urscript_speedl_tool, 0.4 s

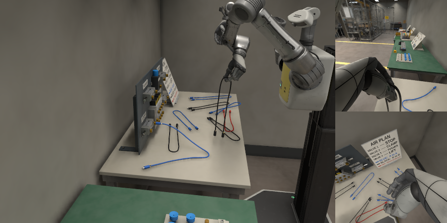R 358 294 2021, 0 66 -75, -51 64 57, 24, tips 15 30 134, 25 71 135, 6 70 135, -11 71 131. L 285 397 1388, -54 83 -15, -27 1 96, 0, tips 19 -46 122, 20 -56 124, 7 -49 67, -11 -47 60. Base. Camera 759, 0 37 93, 100 0 0

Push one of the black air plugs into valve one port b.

speedl(in_tool([0.000, 0.000, 0.000, 0.00, 0.00, 0.00]), a=5) # right
rq_move(196) # right
set_thumb([0.000, 0.000, 0.000]) # right
set_index([0.000, 0.000, 0.000]) # right
set_middle([0.000, 0.000, 0.000]) # right
set_ring([0.000, 0.000, 0.000]) # right
speedl(in_tool([0.000, 0.000, 0.000, 0.00, 0.00, 0.00]), a=5) # left
rq_move(255) # left
set_thumb([0.001, -0.012, -0.007]) # left
set_index([0.003, 0.010, -0.009]) # left
set_middle([0.000, 0.000, 0.003]) # left
set_ring([0.000, 0.000, 0.000]) # left
set_base([0.000, 0.000, 0.000])
